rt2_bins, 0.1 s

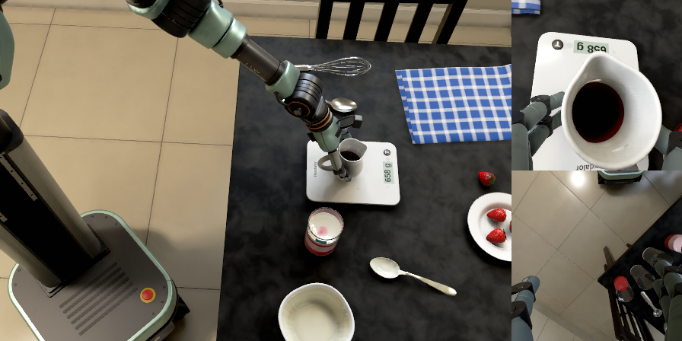R 656 -237 402, 0 0 -100, 0 100 0, 126, tips 0 -75 146, 12 74 147, -12 74 147. L 389 636 63, 47 24 -85, 66 -74 15, 65, tips 0 43 146, 12 -40 147, -12 -40 147. Camera 699 64 1182, -34 31 -89, 67 74 0

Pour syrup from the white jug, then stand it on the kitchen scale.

0 128 128 128 128 128 128 0 128 128 128 128 128 128 128 128 128 128 128 128 128 128 128 153 128 128 128 128 128 128 128 128 128
